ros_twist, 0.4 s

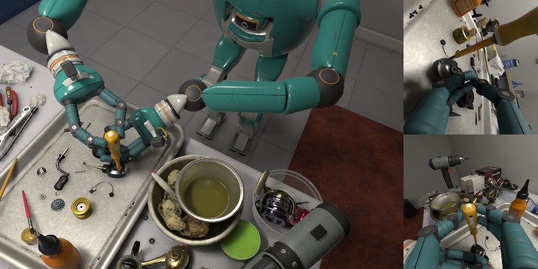R 799 -37 902, 39 86 -34, 89 -44 -9, 17, tips 0 -18 145, 12 15 146, -12 17 146. L 781 -83 781, 79 -49 -37, 7 -53 85, 0, tips 0 7 145, 12 -1 146, -12 -1 146. Camera 1026 223 1375, -55 -20 -81, -46 88 9

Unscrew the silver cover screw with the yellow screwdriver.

right_twist: {linear: {x: -0.005, y: 0.007, z: -0.005}, angular: {x: 0.00, y: -0.01, z: -0.65}}
right_gripper: {position: 0.002}
right_thumb: {thumb_x: 0.000, thumb_y: -0.001, thumb_z: 0.002}
right_index: {index_x: 0.000, index_y: -0.004, index_z: 0.000}
right_middle: {middle_x: 0.000, middle_y: 0.002, middle_z: 0.002}
left_twist: {linear: {x: 0.000, y: 0.000, z: 0.000}, angular: {x: 0.00, y: 0.00, z: 0.00}}
left_gripper: {position: 0.000}
left_thumb: {thumb_x: 0.000, thumb_y: 0.000, thumb_z: 0.000}
left_index: {index_x: 0.000, index_y: 0.000, index_z: 0.000}
left_middle: {middle_x: 0.000, middle_y: 0.000, middle_z: 0.000}
